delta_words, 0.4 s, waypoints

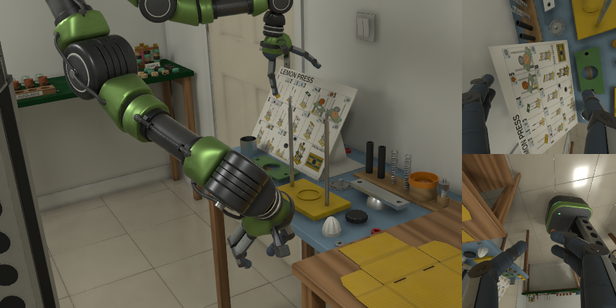R 14 550 889, -17 89 42, -93 0 -37, 35, tips 0 -27 146, 12 25 147, -12 25 147. L 166 422 1662, 47 88 8, -87 48 -14, 126, tips 0 75 145, 12 -74 147, -12 -74 147. Base. Camera 732, -2 37 93, 100 7 0

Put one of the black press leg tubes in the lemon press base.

R left 2 up 1 near 1 open 1t500500500i500501501m500501501 L left 1 up 2 tipaway 0 B509501515
